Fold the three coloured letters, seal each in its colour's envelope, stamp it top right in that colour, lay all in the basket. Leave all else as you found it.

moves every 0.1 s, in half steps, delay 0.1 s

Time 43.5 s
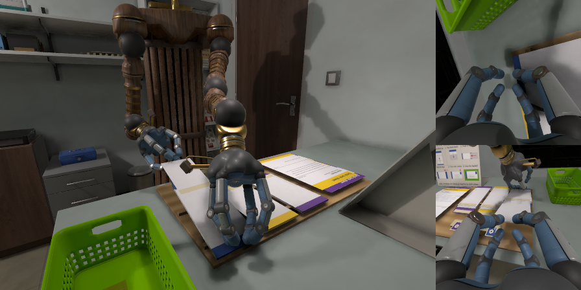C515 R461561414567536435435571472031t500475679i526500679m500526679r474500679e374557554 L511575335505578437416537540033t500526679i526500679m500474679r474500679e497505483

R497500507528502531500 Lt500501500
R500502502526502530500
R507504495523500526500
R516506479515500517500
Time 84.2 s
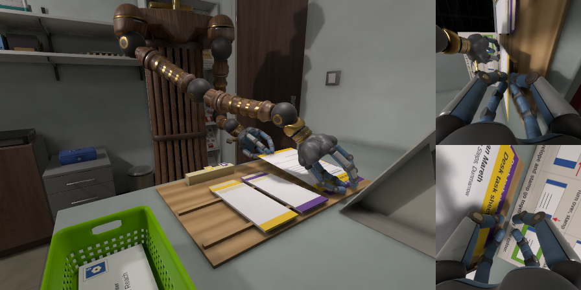C515 R597576394561571465508450414032t500474679i525500679m500526679r475500679e478506489 L553573462551528419429567479007t500513679i514500680m500486680r485500679e500552622

Li499500499m500501499r507500499
Lt500496498i496500498m500505498r504500498
Lt500488495i486500492m500515492r513500492
Lt500481490i474500484m499526484r523500484
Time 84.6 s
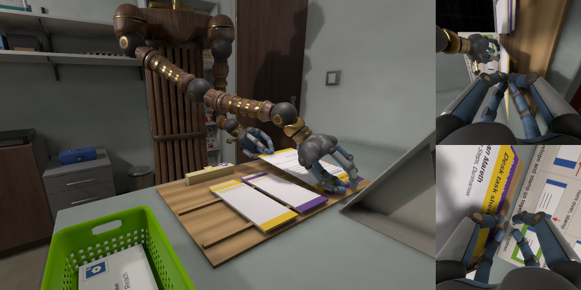C515 R597576394561571465508450414032t500474679i525500679m500526679r475500679e478506489 L553573462551528419429567479006t500513680i513500680m500487680r488500680e500552622

Lt500477486i469500478m500531478r530500478
hold
Lt500479486i471500479r529501479
R494492501t500497500i503500500m500503500r497500500 L496498503498500498500
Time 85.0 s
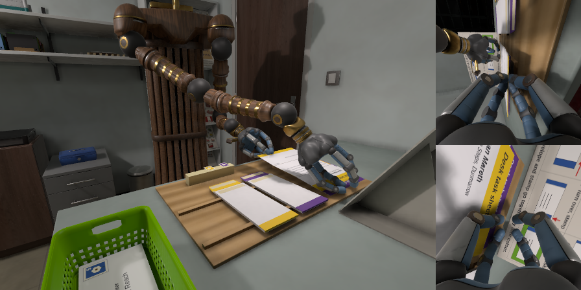C515 R597576394561571465508450414032t500474679i525500679m500526679r475500679e478506489 L553573462551528419429567479000t500509679i510500679m500489679r490499679e500552622

R487472498t500490500i509500500m500508500r492500500 L496492503493498493500i471501480r528501480
R478448494t500486500i514500500m500513500r486500500 L497482505486498488500
R467424488t500484500i517500500m500516500r483500500 L495470505481500487500
R456414484501500496500t500490500 L493458507479500488500e462494503
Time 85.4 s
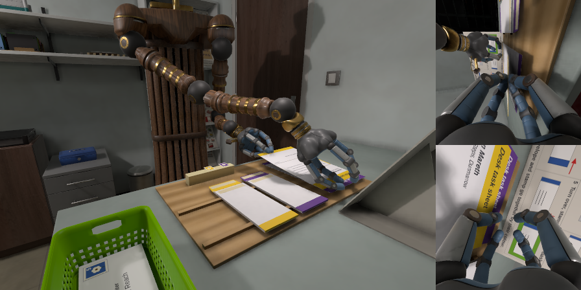C515 R595570393562571465508450414048t500465679i533500679m500532679r468500679e478509492 L553571462553521418432569474000t500509679i510500679m500489679r490499679e496552623

R442420474504500489500e493520516 L492446510482500489500e468494504
R428438465503500485500m500503500 L489436508486502490500
R417452459498502480500 L489432504491502494500
R411464458493502475500 L484436499
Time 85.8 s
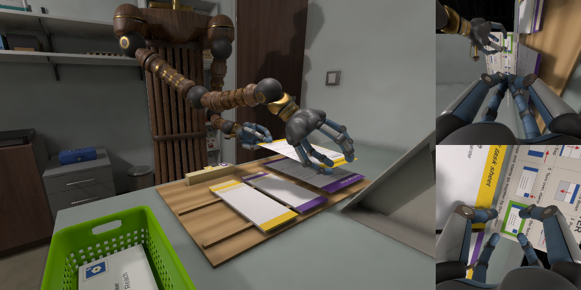C515 R583553388566567466505451413069t500456679i545500679m500544679r455500679e476515497 L551559464553506416438570466000t500509679i510500679m500489679r490499679e489550624

R409470458487500474500 L475446486498504498500
R408470456483500473500 L468458471498510498500
R410470456481502473500 L464468460498512498500
R410470456481504473500e450544505 L463474456498514498500
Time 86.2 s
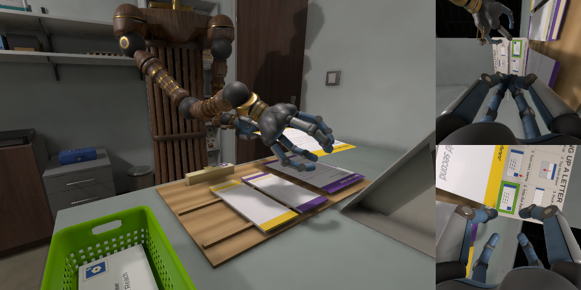C515 R564546379577550460494443418070t500455679i545500679m500544679r455500679e465528499 L546547460550504413437570467000t500509679i510500679m500489679r490499679e493551624

R411468458485504472500e455536500 L461478456498514498500
R409468458491504471500e458528492 L461476456496514499500
R408468454498502470500e466516482 L461476456498516498500
R408468454509500470500 L461476454498516498500
